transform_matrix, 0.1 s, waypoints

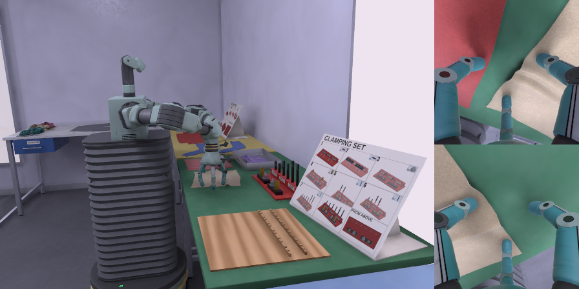R 387 -375 19, -2 -11 -99, -91 -41 6, 84, tips 0 -55 147, 38 22 147, -44 26 147. L 430 -111 19, 1 11 -99, 81 -58 -6, 85, tips 0 55 147, 37 -22 147, -45 -26 147. Base. Camera 175 -1733 486, 17 96 -20, 98 -18 -3
right matrix: 0.410 -0.912 -0.019 0.387 -0.907 -0.405 -0.113 -0.375 0.095 0.064 -0.993 0.019; gripper: 0.084; thumb: 0.000 -0.055 0.147; index: 0.038 0.022 0.147; middle: -0.044 0.026 0.147
left matrix: 0.587 0.810 0.009 0.430 0.804 -0.584 0.110 -0.111 0.094 -0.057 -0.994 0.019; gripper: 0.085; thumb: 0.000 0.055 0.147; index: 0.037 -0.022 0.147; middle: -0.045 -0.026 0.147
base: 0.000 0.000 0.000

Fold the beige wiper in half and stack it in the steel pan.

right matrix: 0.408 -0.913 -0.027 0.381 -0.908 -0.402 -0.122 -0.373 0.100 0.074 -0.992 0.014; gripper: 0.076; thumb: 0.000 -0.049 0.147; index: 0.041 0.024 0.146; middle: -0.042 0.024 0.147
left matrix: 0.591 0.807 -0.001 0.424 0.800 -0.586 0.126 -0.112 0.101 -0.075 -0.992 0.014; gripper: 0.077; thumb: 0.000 0.051 0.147; index: 0.041 -0.024 0.147; middle: -0.042 -0.024 0.146
base: 0.000 0.001 0.000
